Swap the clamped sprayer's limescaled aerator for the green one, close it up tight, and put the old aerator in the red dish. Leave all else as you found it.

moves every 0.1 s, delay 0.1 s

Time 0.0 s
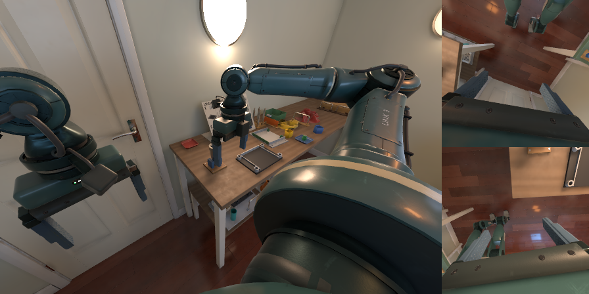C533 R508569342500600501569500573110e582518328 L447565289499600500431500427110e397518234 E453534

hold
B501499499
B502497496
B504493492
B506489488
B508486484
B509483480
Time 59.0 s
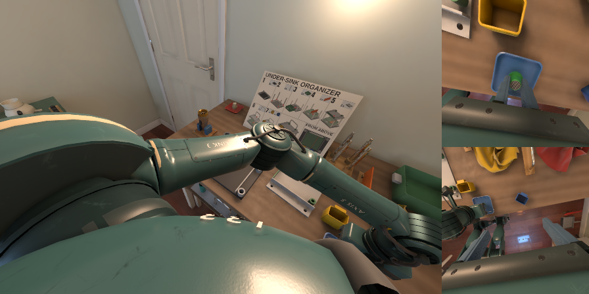C547 R614563230500600500578500438110e607513155 L585627264500600500577500436022e524557304 E538547

L499479501
L498465503
L496454505500499500500
L491448512500498500500
L485449521500496501500
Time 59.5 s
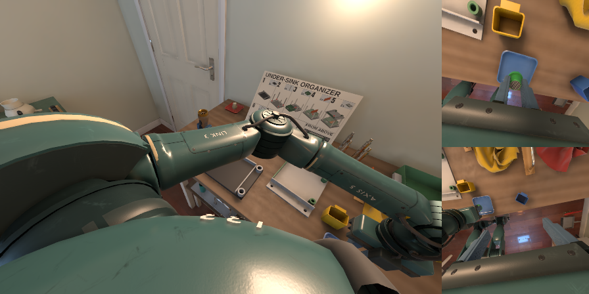C547 R614563230500600500578500438110e607513155 L585613265501600500577500436022e523550308 E538547

L477457530500494501500
L471466537500493501500
L468477543500492501500
L465486546500491501500
L464493547500491501500
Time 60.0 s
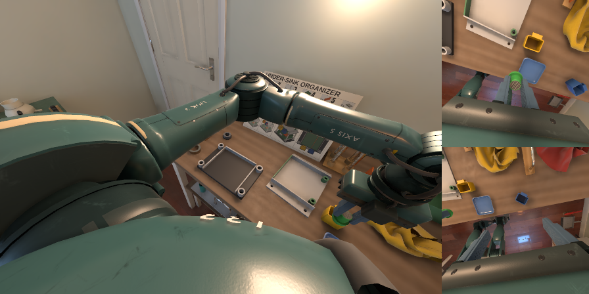C547 R614563230500600501578500438110e607513155 L572591282500600500583500445022e511539325 E538547

L464496548500491500500
L464498548500491500500
L463498547500491501500
L463498547500491501500
L464498548500491501500
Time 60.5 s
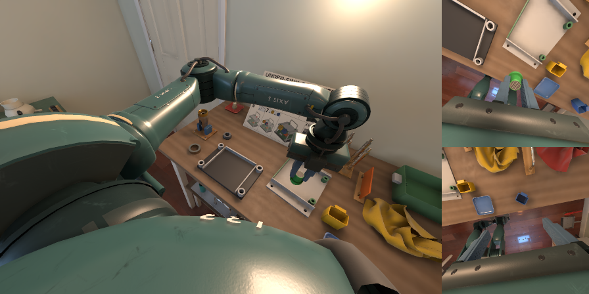C547 R614563230500600501578500438110e607513155 L552589308500600500592500460022e485538341 E538547

L464498548500491500500
L464498547500490500500
L464498547500491500500
L464498548500491501500
L464497548501491501500
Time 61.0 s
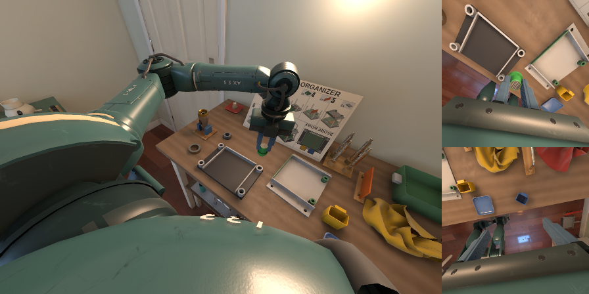C547 R614563230500600501578500438110e607513155 L533587334501600500597499477022e458538346 E538547

L464497548501491500500
L465498548501491500500
L464498548500491500500
L464498548500491500500
L464497548501490500500e481496496
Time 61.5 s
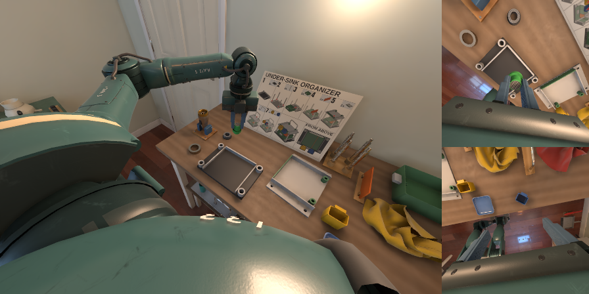C547 R614563230500600500578500438110e607513155 L513586360500600500600500494022e440538344 E538547

L464497548501490501500e486496496
L464498548501491501500e491498497
L464499548501491500500e495498498
L464500548501491500500
L465505547501491500500
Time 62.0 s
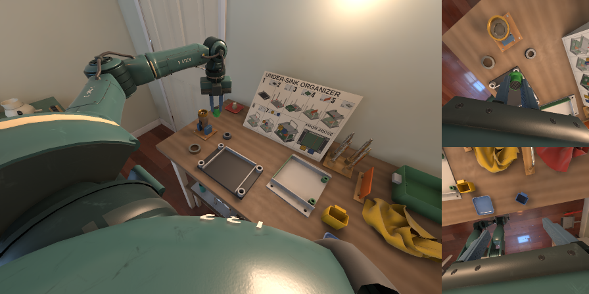C547 R614564230500600500578500438110e607513155 L493585386500600500599500511022e433537342 E538547

L468510543501492501500
L477515531501494501500
L488519517
L495513507500499500500
L499504502
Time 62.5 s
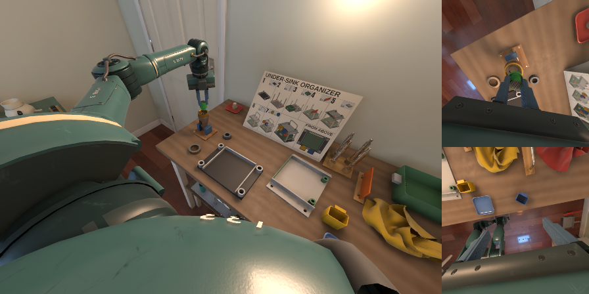C547 R614564230500600500578500438110e608513155 L479591405500600500597500523022e436539343 E538547

hold
hold
hold
hold
L499504498
L497508497500501500500
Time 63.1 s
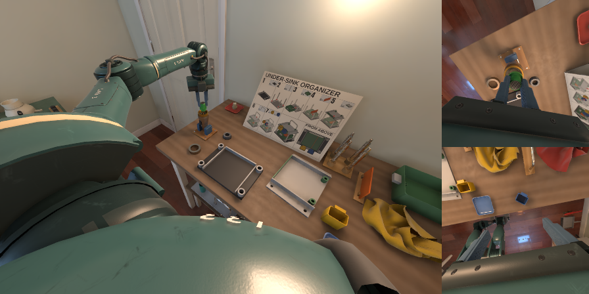C547 R614564230500600500578500438110e608513155 L478592406500600500597500524022e437539344 E538547

L497510498500505500500
L499510500500510500500
L500510500501513500500
L501510500501513500500
L500509500500513500500
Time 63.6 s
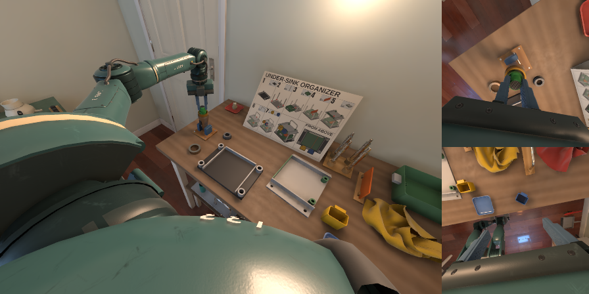C547 R614564230500600500578500438110e607513155 L478597405500600500599500511022e435541343 E538547

L500507500500512500500
L500504500500508500500
hold
hold
L500503500500500500539
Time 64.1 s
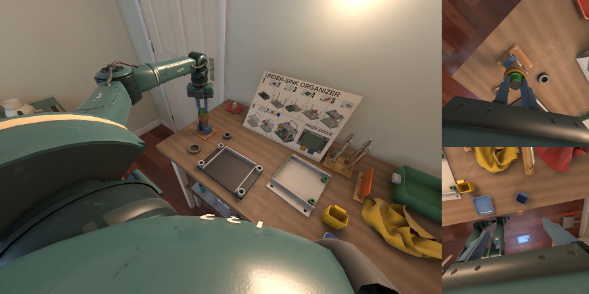C547 R614564230501600500578500438110e607513156 L478600405500600501600500494022e435542343 E538547

hold
hold
hold
hold
hold
